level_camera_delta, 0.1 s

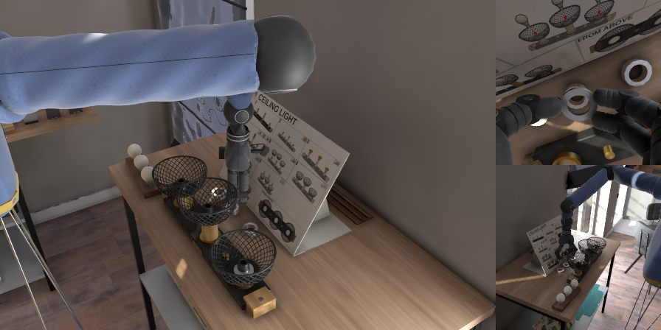R -46 816 1078, -5 100 0, 5 0 -100, 34, tips 0 -30 159, 15 26 160, -15 27 160. Base. Camera 877, -1 55 83, 100 2 0

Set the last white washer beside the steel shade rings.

R487502505501500500485t500506498i500497499m500494498 B500500500
